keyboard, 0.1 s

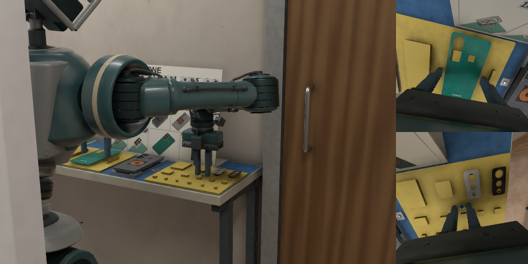R 10 504 1502, 0 100 0, 91 0 -42, 20. L -336 498 1693, 0 100 0, 87 0 -50, 88. Base. Camera 527, 0 25 97, 100 1 0

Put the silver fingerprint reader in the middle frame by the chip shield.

R> f2 x3
